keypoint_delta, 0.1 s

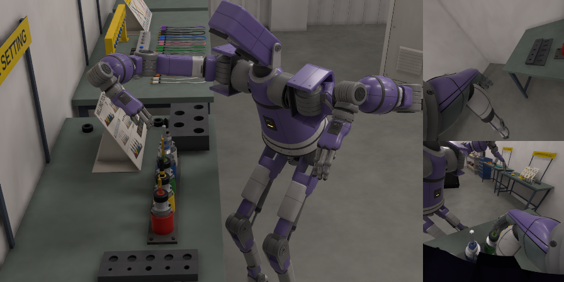R -259 936 1757, 25 92 30, 71 4 -71, 63, tips 15 8 124, 24 86 125, 6 86 125, -10 40 66. L 322 895 1391, 0 100 0, 55 0 83, 96, tips 15 12 123, 21 -106 124, 4 -106 125, -13 -107 122. Base. Camera 1217, -1 50 86, 100 1 0

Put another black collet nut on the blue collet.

R454510560534501498515493471i500500500m500500500r500500500 L500500500500500500500500500 B500500500
